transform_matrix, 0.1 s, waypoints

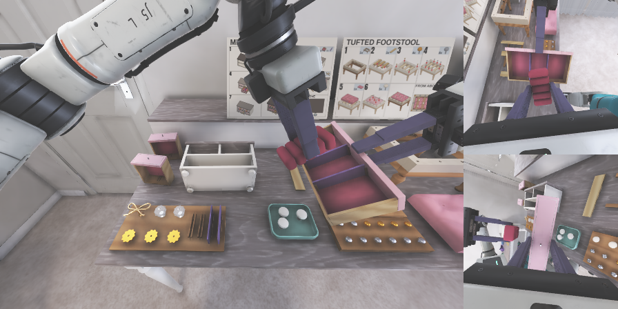R 401 -282 264, 0 82 -58, 0 -58 -82, 49. L 390 -135 307, 0 -50 -87, -98 -18 11, 49. Base. Head 0 42. Camera 154 0 489, 74 0 -67, 0 -100 0
right matrix: 1.000 0.004 0.002 0.401 0.001 -0.579 0.816 -0.282 0.004 -0.816 -0.579 0.264; gripper: 0.049
left matrix: 0.208 -0.978 -0.005 0.390 -0.849 -0.178 -0.498 -0.135 0.486 0.108 -0.867 0.307; gripper: 0.049
base: 0.000 0.000 0.000
head: 0.002 0.734

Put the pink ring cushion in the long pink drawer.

right matrix: 1.000 -0.002 0.005 0.401 -0.005 -0.577 0.817 -0.282 0.002 -0.817 -0.577 0.265; gripper: 0.040
left matrix: 0.070 -0.998 0.005 0.397 -0.836 -0.061 -0.545 -0.161 0.544 0.034 -0.838 0.304; gripper: 0.039
head: -0.003 0.729
